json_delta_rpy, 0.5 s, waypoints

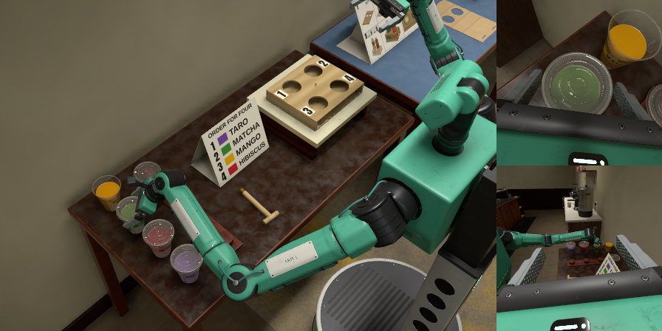R 466 -187 570, 12 99 -7, 98 -10 18, 110. L 736 578 99, 52 43 -74, 64 -77 0, 110. Base. Camera -231 1053 1526, 44 -46 -77, -72 -69 0

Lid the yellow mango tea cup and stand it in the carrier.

{"right": {"position": {"x": -2.3, "y": -0.5, "z": 1.0}, "rotation": {"roll": 0.0, "pitch": -0.2, "yaw": 0.0}}, "left": {"position": {"x": 0.4, "y": -2.9, "z": 29.9}, "rotation": {"roll": -0.1, "pitch": 0.1, "yaw": -0.5}}}
